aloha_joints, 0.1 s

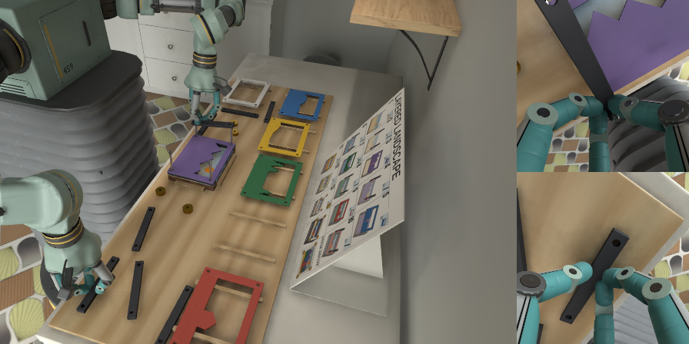R joints 93 80 -107 117 -124 92 9, 366 -435 847, 0 0 -100, -100 -1 0, 8, tips 0 -20 147, 7 5 146, -5 5 147. L joints 84 32 -83 120 -120 104 -33, 390 64 920, -8 -18 -98, 3 -98 18, 4, tips 0 14 143, 8 -4 143, -2 -6 145. Torso joints 332. Base. Camera 770 -735 1499, -19 73 -66, 96 28 3
[1.462, 0.552, -1.441, 2.096, -2.103, 1.814, -0.576, 0.03, 0.000, 0.014, 0.143, 0.008, -0.004, 0.143, -0.002, -0.006, 0.145, 1.621, 1.403, -1.876, 2.036, -2.156, 1.597, 0.155, 0.05, 0.000, -0.020, 0.147, 0.007, 0.005, 0.146, -0.005, 0.005, 0.147, 0.332, 0.000, 0.000, 0.000]

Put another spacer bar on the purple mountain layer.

[1.411, 0.597, -1.382, 2.067, -2.031, 1.768, -0.612, 0.11, 0.000, -0.004, 0.133, -0.015, 0.009, 0.124, 0.023, 0.013, 0.120, 1.618, 1.402, -1.878, 2.033, -2.155, 1.593, 0.156, 0.00, 0.000, -0.014, 0.144, 0.000, 0.000, 0.142, 0.001, -0.001, 0.142, 0.332, 0.000, 0.000, 0.000]
